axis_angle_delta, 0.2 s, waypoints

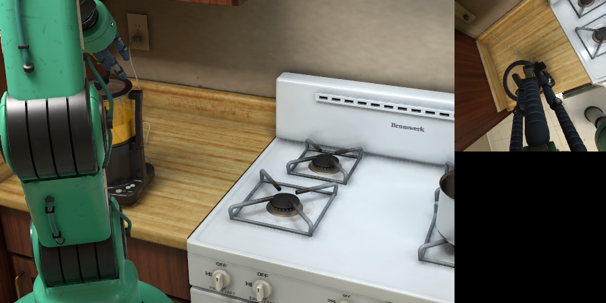R 583 268 353, 65 9 -75, 22 -97 8, 40. Camera -716 -611 909, 81 38 -45, 41 -91 -3

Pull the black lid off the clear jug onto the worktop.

position: 0.0 3.5 -0.5; rotation: -0.59 -0.17 0.79 15.2
